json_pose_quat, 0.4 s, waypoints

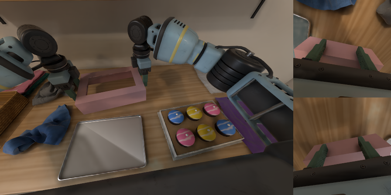R 593 -45 91, 1 1 -100, -99 -16 -1, 77. L 544 251 89, 0 0 -100, 99 15 0, 76. Base. Head -8 50. Camera 204 -11 407, 64 -9 -77, -14 -99 0
{"right": {"position": [0.593, -0.045, 0.091], "rotation": [0.004, -0.761, 0.649, 0.000], "gripper": 0.077}, "left": {"position": [0.544, 0.251, 0.089], "rotation": [0.000, -0.652, -0.758, 0.001], "gripper": 0.076}, "base": [0.000, 0.000, 0.000], "head": [-0.140, 0.873]}

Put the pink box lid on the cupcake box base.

{"right": {"position": [0.570, -0.047, 0.095], "rotation": [0.007, -0.764, 0.646, 0.003]}, "left": {"position": [0.524, 0.243, 0.094], "rotation": [-0.001, -0.651, -0.759, 0.003]}, "head": [-0.142, 0.873]}
